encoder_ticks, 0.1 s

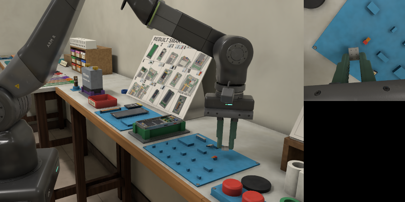R joints 7 45 71 0 65 103, 618 -136 38, 0 0 -100, -94 35 0, 17. Torso joints 345. Camera 340 -779 333, 14 95 -27, 99 -14 0
2130,2555,2856,2049,2783,3225,17,345

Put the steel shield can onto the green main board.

2079,2507,2913,2049,2774,3178,14,345
